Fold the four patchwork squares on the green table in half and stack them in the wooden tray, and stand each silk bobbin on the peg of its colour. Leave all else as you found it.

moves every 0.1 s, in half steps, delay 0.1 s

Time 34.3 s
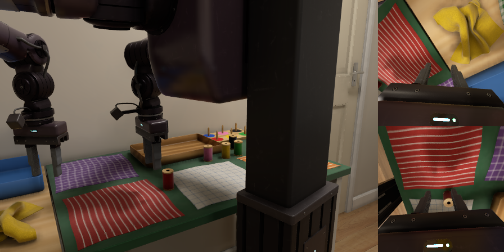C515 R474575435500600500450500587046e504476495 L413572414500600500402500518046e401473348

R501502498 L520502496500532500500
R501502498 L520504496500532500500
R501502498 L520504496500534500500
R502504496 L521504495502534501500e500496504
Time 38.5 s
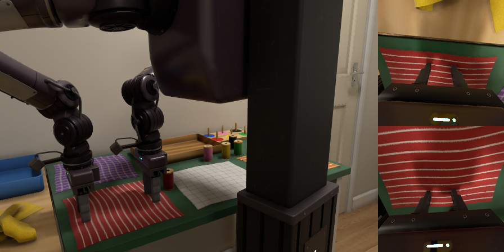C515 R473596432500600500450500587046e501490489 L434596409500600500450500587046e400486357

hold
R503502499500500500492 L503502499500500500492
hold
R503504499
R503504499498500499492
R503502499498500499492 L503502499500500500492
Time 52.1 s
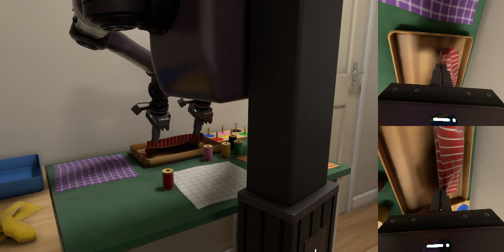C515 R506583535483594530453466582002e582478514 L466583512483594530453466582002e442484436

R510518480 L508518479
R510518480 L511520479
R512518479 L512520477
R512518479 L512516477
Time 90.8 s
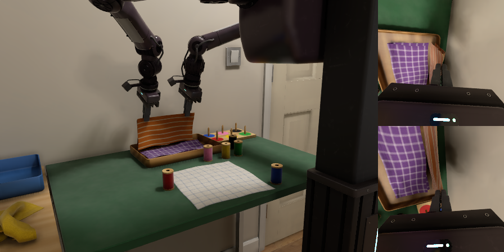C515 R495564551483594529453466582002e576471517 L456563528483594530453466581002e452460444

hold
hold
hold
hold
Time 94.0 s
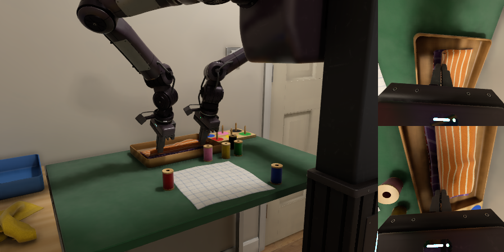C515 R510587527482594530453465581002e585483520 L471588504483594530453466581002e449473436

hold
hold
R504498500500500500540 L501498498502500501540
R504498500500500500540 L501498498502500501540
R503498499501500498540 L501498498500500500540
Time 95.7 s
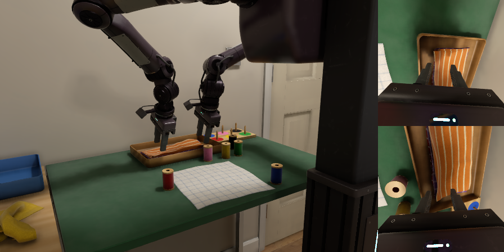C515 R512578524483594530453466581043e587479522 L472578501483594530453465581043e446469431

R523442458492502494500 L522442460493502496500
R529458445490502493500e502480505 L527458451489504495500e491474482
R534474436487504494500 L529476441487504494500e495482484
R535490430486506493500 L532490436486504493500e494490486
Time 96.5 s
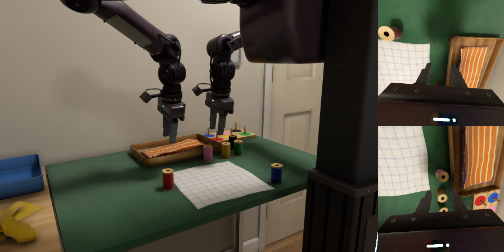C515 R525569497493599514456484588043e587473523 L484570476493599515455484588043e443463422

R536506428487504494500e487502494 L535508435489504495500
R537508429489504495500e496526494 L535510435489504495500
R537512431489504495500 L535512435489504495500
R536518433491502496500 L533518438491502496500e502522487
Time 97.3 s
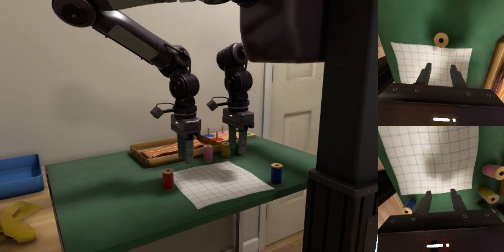C515 R538581469500600501459499591043e584484519 L497581450499600501458499591043e443472417

R513568482 L513568482e510550498
R506564492 L506562492
R502548496 L502546496500500500500
R501528498500500500500 L503528499
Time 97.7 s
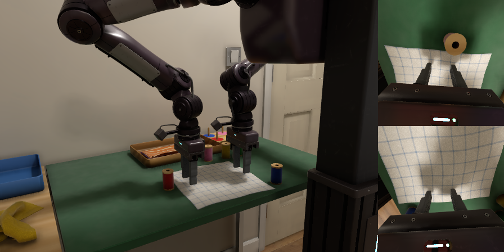C515 R540594467501600500459500591043e584492516 L499594448500600500458499591043e445481418

R503510499
L503500499
hold
hold
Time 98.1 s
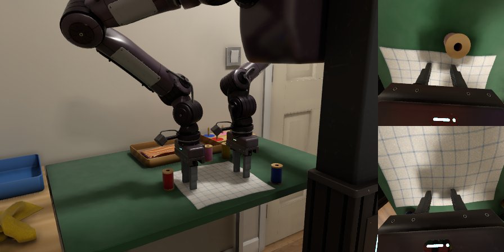C515 R540595466501600500459500591043e584493515 L499596448500600500458499591043e445482418

hold
hold
R504500502 L505498503
hold
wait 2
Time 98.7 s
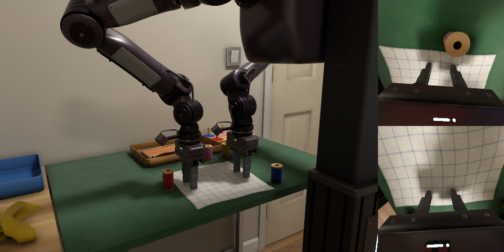C515 R540596467501600500459500591043e584493515 L499596448500600500458499591043e445482419

hold
L503502499
R503502499 L503504499
L503504499
L501504498
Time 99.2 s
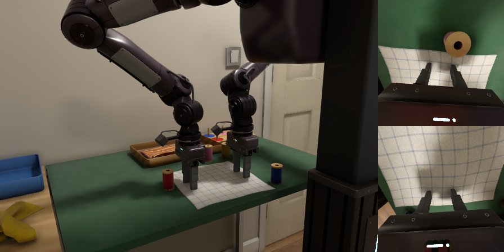C515 R540596467501600500459500591043e584493515 L499596448500600500458499591043e445482419

R502500501
R502502501
hold
R501500498
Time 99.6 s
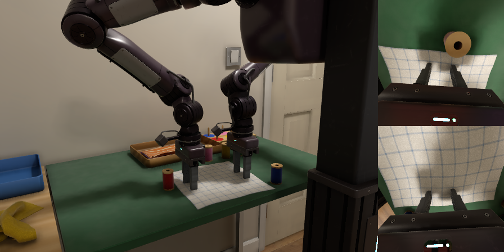C515 R540596467501600500459500591043e584493515 L499596448500600500458500591043e445482419

R501502498
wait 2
R501502498500500500492 L501502498500500500492
hold
L503504499
hold
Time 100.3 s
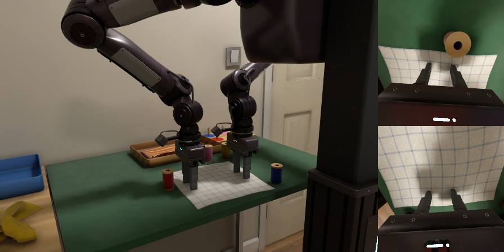C515 R540596467501600501459500591043e584493515 L499596448500600500458500591037e445482419

L500504500502500501492
R503504499 L500502500
R503504499498500499492 L500502500500500500492
R503502499 L500504500
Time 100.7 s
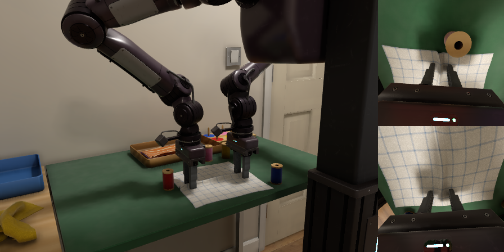C515 R540596467501600501459500591031e584493515 L499596448500600500459500591022e445482419

R503502499500500500492 L500504500500500500492
hold
R504504497500500500492 L500502500501500503495
hold
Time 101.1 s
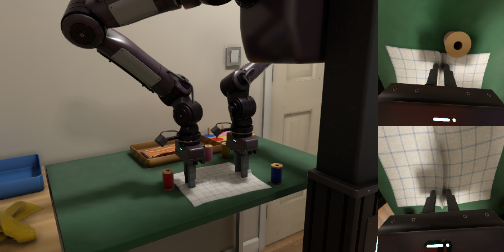C515 R540596467501600501459500591017e584493515 L499596448500600500459500591007e445482419

R504504497498500499493 L503504499500500500497
hold
R503502499500500500497
L500502500
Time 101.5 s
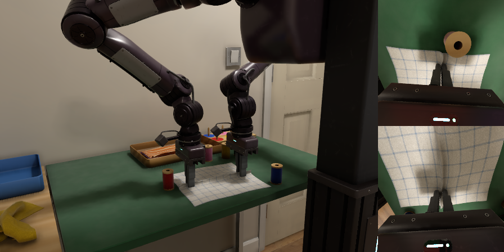C515 R540596467501600500459500591002e584493515 L499596448500600500459500591002e445482419

R504504497500500500497 L500502500500498500497
hold
hold
hold
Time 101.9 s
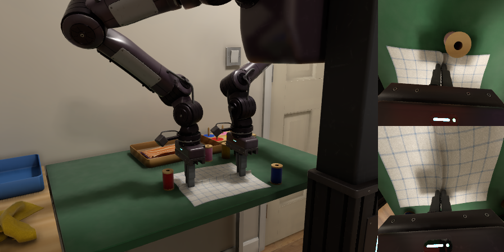C515 R540596467501600501459500591002e584493515 L499596448500600500458500591002e445482419

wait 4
R505502498 L502504501
hold
hold
R504486497 L501488498
R505468498 L501470498
R504452502499500502500 L503452499
R503442499 L502440501501502503500
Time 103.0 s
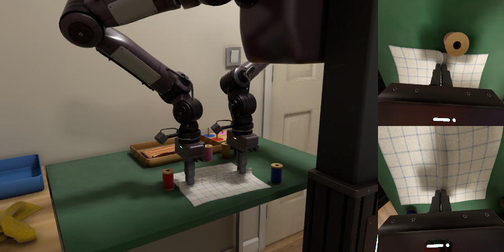C515 R540592467500600500459500591002e585491517 L499592448500600500458500591002e444480417

R503436499 L501436498
R503436499500498500500e487450512 L501436498
R502438501e483438512 L500438500
R501438503e484432510 L499438502
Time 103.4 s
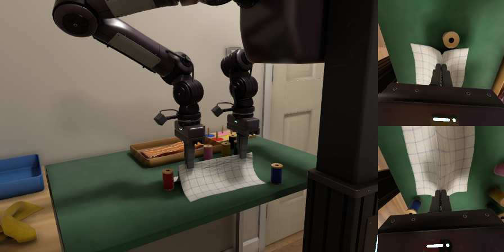C515 R540578467499600500458500591002e584481520 L499578448499600501459499591002e442474414

R498438508e488428510 L498438508
R498440513e492426507 L496438512
R496442518e497428505 L495442515500498500500
R490444524500498500500 L492444521
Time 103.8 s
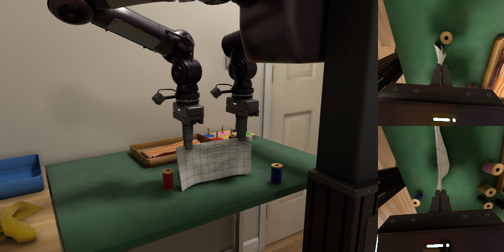C515 R539565469500600500458500591002e582465521 L498565450499600501459499591002e441468412

R486450533502498501500 L488450530501498503500e498472508
R482458540505498503500 L483456538504498504500e499472511
R479466547507498504500 L480464544507498504500
R477470551509498504500e513490504 L480470546507498504500
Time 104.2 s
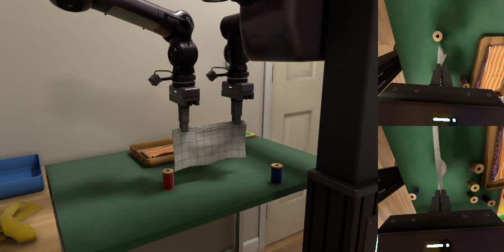C515 R535555477498600502457498590002e585457523 L495554458498600503457496590002e441462413

R476476553512498504500 L476476548509498504500
R475488555510496503500 L475486550509498504500
R472494556509496504500 L474492552509496504500
R473498558508498506500 L475496555509496504500
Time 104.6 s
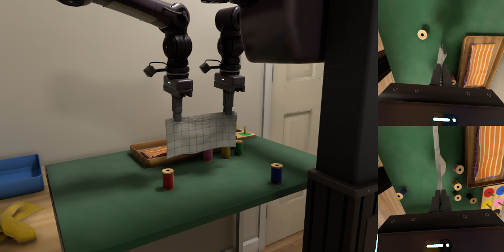C515 R529550489496600509455490589002e587455523 L489550469495599509456489589002e442461414

R473500558509498504500 L476500553509498504500
R474500556507498504500 L476500553509498504500e503496521
R473500554507498504500 L474498552506498505500e505490522
R472500556509498504500 L473498554507498504500
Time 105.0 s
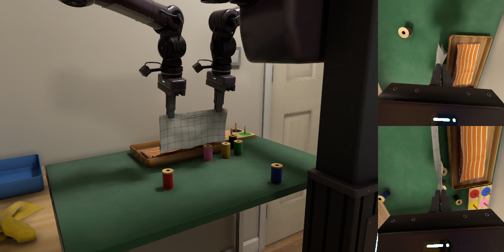C515 R522550502493599514454484587002e587454524 L483550481492599515455483587002e442460419

R472500556508498506500e496496498 L473498554509498504500
R472498556506498505500e495494497 L474498552509498504500
R472500556507498504500e493496496 L474498552507498504500
R472500556507498504500 L476498553507498504500
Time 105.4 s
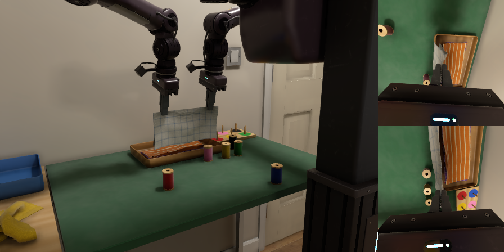C515 R516551514490598519453479586002e586453523 L476550492489597520454477586002e443460422

R472500556507498504500 L475498555506498505500
R472502556506498505500 L475500555506498505500
R472502556506498505500 L474502552507498504500
R475504555507498504500 L474504552507498504500
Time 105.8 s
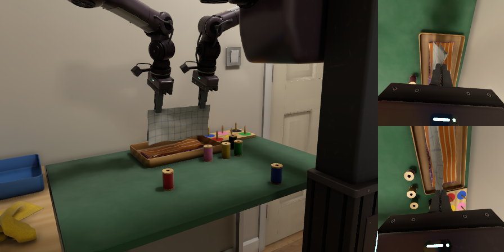C515 R509551527487596523453473584002e584454522 L470551505486596524453472584002e445460428

R473508554507500504500 L474506552507498504500
R473512554506500505500 L474510552507500504500
R474516552506500505500e479514489 L476514553507500504500
R477520551505500503500 L477520551
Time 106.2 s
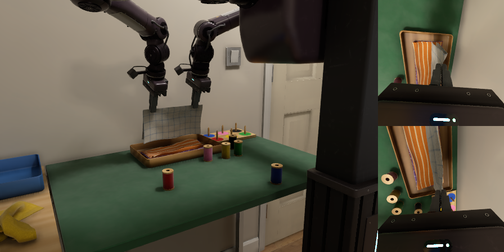C515 R502554539484595527453468582002e581457521 L463553517484594529453467582002e447462434

R478528545 L480528546e518510540
R481536538 L483534538502500501500
R489532526 L487532527
R497524514 L493524514
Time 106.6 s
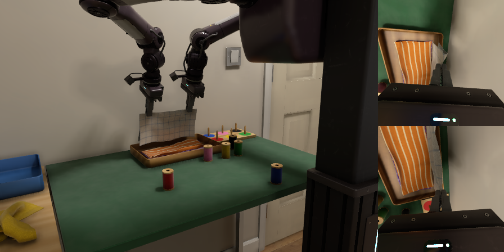C515 R497561549484594529453467582002e575463517 L459560526483594530454466582002e450465440

R500510504 L500510504
hold
hold
hold
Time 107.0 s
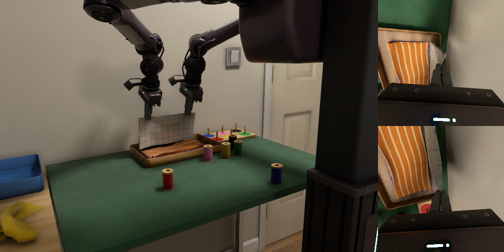C515 R496563550483594529453466582002e574464517 L458562528483594530454465582002e451466441

hold
hold
R504500497
R505500498
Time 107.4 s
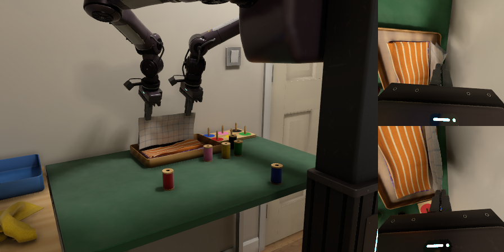C515 R497563550483594529453467582002e574464517 L458562528483594530454465582002e451466441

hold
hold
hold
hold
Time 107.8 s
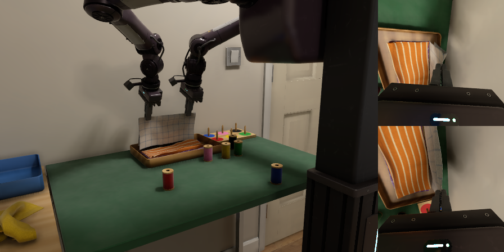C515 R497563550483594529453467582002e574464517 L458562528483594530454465582002e451466441

hold
hold
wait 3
R504502496502498501500 L503506495
R508508493 L504514493
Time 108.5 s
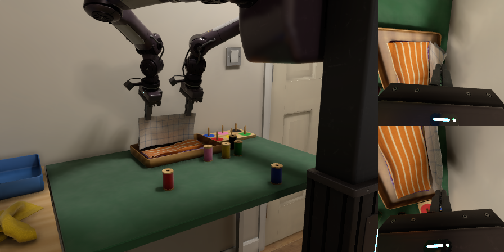C515 R497564550483594529453466581002e575464517 L458563528483594530453465582002e451466441

R513514487501500503500 L507518486
R515516483 L510520480
R515516479504500502500 L513520478501498503500
R515516479 L513516478503498504500
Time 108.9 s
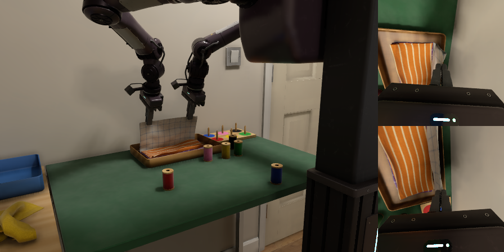C515 R499567547482593530453464581002e577466519 L460568524482594530453465581002e450469440

R516516477504500502500 L514516476504500502500
R516518477 L514516476504500502500
R516518477504500502500 L513516478504500502500
R515518479505500503500 L512516479505500503500
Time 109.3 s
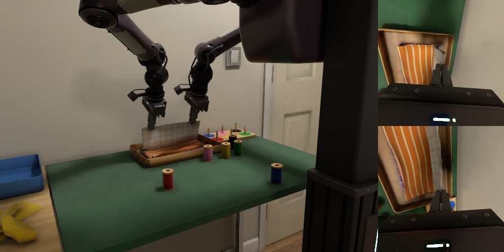C515 R502571542481593533454462580002e579468520 L462571519481593533454462580002e448471436

R516518481 L513518478505500503500
R516518481504500502500 L513518478503500504500
R515518479505500503500e500506500 L513518478503500504500
R515518479505500503500 L512518479505500503500e500508496
